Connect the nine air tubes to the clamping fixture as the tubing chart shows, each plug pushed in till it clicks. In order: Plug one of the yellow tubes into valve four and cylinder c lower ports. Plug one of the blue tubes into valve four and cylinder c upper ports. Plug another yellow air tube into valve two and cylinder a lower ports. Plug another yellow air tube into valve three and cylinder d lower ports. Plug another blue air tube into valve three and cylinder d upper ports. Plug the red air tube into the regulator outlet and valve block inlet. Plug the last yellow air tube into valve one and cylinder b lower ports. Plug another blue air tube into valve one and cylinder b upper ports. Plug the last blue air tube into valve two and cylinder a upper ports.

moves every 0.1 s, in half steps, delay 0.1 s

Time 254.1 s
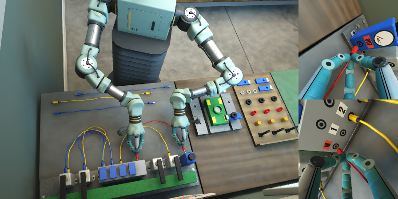C563 R516769309508561421494579561003t500486645i506500648m492500648e454710392 L575770320513555418509417445002t500515645i506501648m494501648e630712390

R505504493 L499498491496506500500
R505504493 L497502492
R502504494 L494504493
R502500496 L494504493
R500498496 L494502493
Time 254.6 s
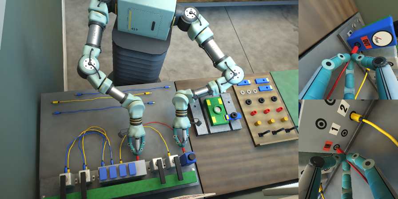C563 R517770307508561421494579561003t500486644i506500648m492500648e457711392 L576771318508553415505415448002t500515645i506501648m494501648e631712391

R499494493 L497500492
R497492492 L500498494
L502494494
L504492495
L502492494
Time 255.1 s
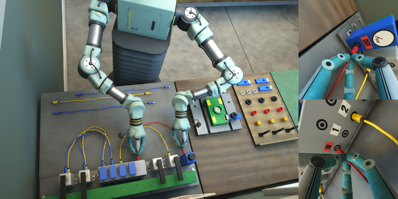C563 R517770307508561421494579561003t500487644i507501648m492501648e457711392 L575771317508553415506415448002t500515645i506501648m494501648e630712391

Li488503494
hold
hold
hold
R499498491 L500498496
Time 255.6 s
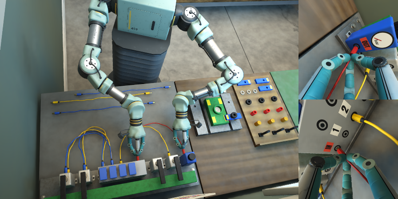C563 R517770307508561421494579561002t500487644i507501648m492501648e458711392 L576771316508553415506415448002t500515645i506501648m494501648e630712391

R501498487 L500498489
R501498481 L502498484
R500494480 L504494480
R497492475 L504492476
R497492471 L505490472498500499500
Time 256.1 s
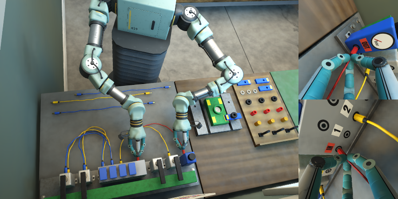C563 R517770305508561421494579561002t500488643i507502648m492502648e459711392 L576771315508553416506415447001t500514644i506500648m494501648e630712391

R499492467m513495493 L506492470
R499494467t500499501i485493492m514494493 L506490470
R499492471497500501500t500499501i484491491m515492492
R498494473i483490490m516491491 L505492472i487506493m513506493
Rt500499501i482488489m517490490 Lt500500501i486508492m514507492
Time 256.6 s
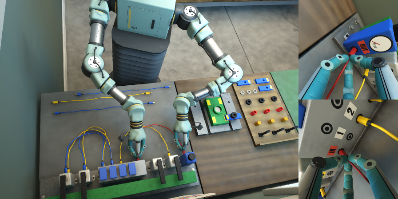C563 R517769303508562422494579561001t500492642i507505649m492505648e462711391 L576770313508553416505415447000t500512643i506496648m495498648e629711390

Rt500499501i481488488m518489489 Li486510491m515508491
Ri480487487m519488488 Lt500500501i486512490m516509490
Rt500501500i479486486m520487487 Lt500500501i485514490m517511489
Ri478486485m521487486 Li484514489m518511488
Rt500502499i477485484m522486485 Lt500499500i483515488m519512487
R498496480i476484483m523486484 L505496483t500498500i482516487m520512486
R498500490t500503498i475484482m524485483 L503500493t500498499i482517485m522513484
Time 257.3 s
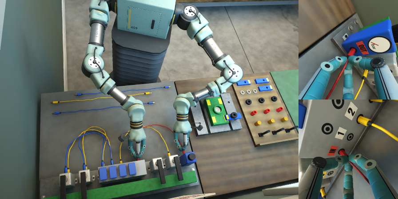C563 R517769303508562422494579561001t500492641i507505649m493505648e462711391 L576770312508553415505415447000t500508642i502492648m495497649e629711390

R496502500 L500502504t500497499i481518484
R496502509t500504498 L498504514t500496499i481518484m524513483
R496502514 L497504518t500495498i480518483m525512482
Rt500503499i479489487m520490488 L498502516
R497500507t500499501i484494492m515495493 Lt500497499i487512489m520505488
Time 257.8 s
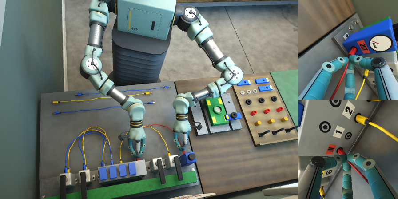C563 R517769304508561421494579561001t500489643i506501648m492501648e459711391 L576771313508552415505414448000t500511643i499496647m495504648e630712390

Rt500498501i487496493m512497494 Lt500500501i493508494m514501493
Lt500501501i495507495m513500494
Ri487496493m513497494 L498498510
Lt500503501i499505498m507496498
Lt500501501i497506497m509497497
